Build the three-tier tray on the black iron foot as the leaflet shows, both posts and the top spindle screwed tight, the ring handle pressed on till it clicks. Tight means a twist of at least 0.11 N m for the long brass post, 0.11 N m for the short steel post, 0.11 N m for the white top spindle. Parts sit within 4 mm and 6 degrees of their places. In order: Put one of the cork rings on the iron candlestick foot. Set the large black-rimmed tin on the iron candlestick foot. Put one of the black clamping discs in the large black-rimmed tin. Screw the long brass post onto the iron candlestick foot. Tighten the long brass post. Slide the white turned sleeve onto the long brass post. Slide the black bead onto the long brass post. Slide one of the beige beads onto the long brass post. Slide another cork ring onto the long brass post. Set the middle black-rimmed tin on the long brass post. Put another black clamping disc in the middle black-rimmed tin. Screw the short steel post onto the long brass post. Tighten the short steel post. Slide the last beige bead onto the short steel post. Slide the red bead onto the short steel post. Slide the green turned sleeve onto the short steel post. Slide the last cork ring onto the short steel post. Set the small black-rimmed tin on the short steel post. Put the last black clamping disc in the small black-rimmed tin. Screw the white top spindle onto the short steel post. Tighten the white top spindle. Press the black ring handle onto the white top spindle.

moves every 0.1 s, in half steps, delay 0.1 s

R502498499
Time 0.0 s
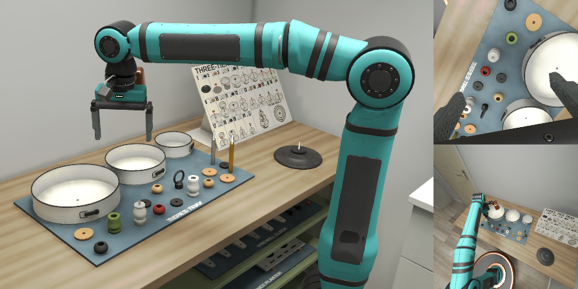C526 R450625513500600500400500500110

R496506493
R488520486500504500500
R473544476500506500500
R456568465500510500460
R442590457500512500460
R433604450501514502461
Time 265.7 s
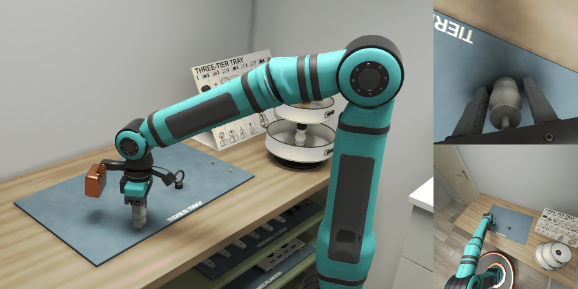C526 R459683511500600500491500400046

R502498499500500500460
R501498497500500500490
R505488502500500500490
R513472507500496500490
R531450524500490500500
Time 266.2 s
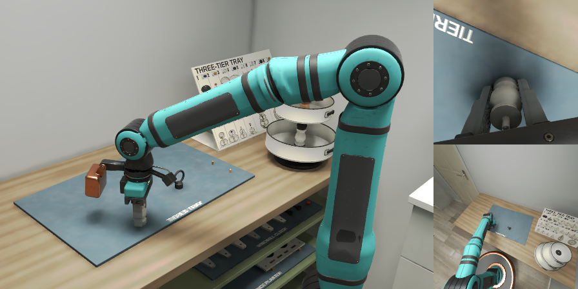C526 R459683512500600500492500400032

R555432545500482500500
R578420567500476500500
R595414580500472500500
R601412588500468500500
R605412591502466499500
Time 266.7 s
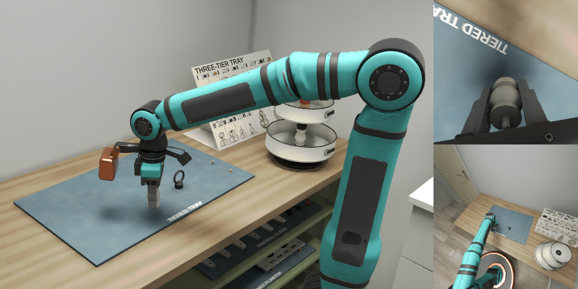C526 R468671520500600499502499400032

R608410591502466499500
R608410591502466499500
R609410590502466499500
R608410591502466499500
R608412591502466499500
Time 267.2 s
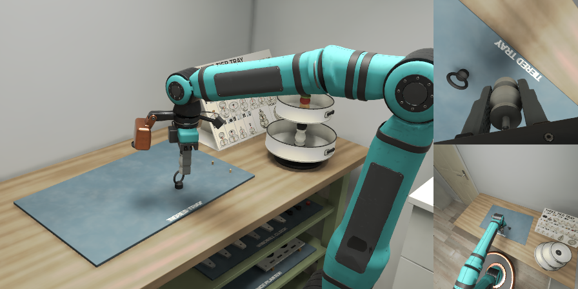C526 R488655537499600499524499403032

R608412591501466497500
R609412593503466496500
R609410593503466496500
R609410593504466498500
R609410593502468499500
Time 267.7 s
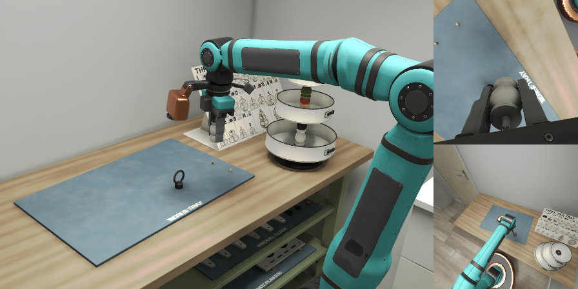C526 R508639554499600499545500411032

R608412591501468497500
R608412591501468497500
R608412591501466497500
R609410593501466497500
R609410593501466497500
